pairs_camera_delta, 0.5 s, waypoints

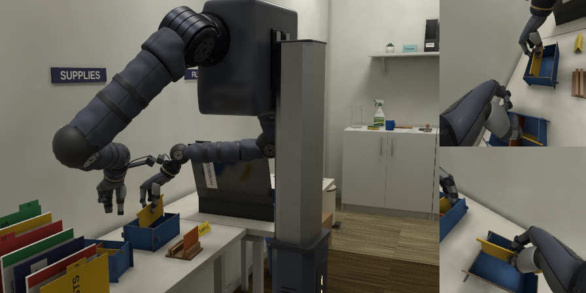R -243 220 1586, -3 100 -10, -92 2 40, 0, tips 13 39 124, 24 52 124, 7 52 124, -10 43 56, -22 42 51. L -309 203 1383, 2 99 15, 41 13 -90, 34, tips 17 -22 107, 20 -35 72, 4 -106 125, -8 -99 124, -21 -39 60. Base. Camera 577, -1 -99 -15

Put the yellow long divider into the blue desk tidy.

R: position x=-1 y=+11 z=+5 rotation rx=-5.4 ry=-0.3 rz=+1.7 grip=+1 thumb thumb_x=+4 thumb_y=+21 thumb_z=-8 index index_x=-2 index_y=-7 index_z=-3 middle middle_x=-1 middle_y=-9 middle_z=-5 ring ring_x=+0 ring_y=-1 ring_z=+0 little little_x=+0 little_y=+0 little_z=+0 | L: position x=+0 y=+0 z=+0 grip=-1 thumb thumb_x=+0 thumb_y=-1 thumb_z=-1 index index_x=+0 index_y=+0 index_z=+0 middle middle_x=+0 middle_y=+0 middle_z=+0 ring ring_x=+0 ring_y=-1 ring_z=+0 little little_x=+0 little_y=+0 little_z=+0 | base forward=+0 left=+0 turn_left=+0.0
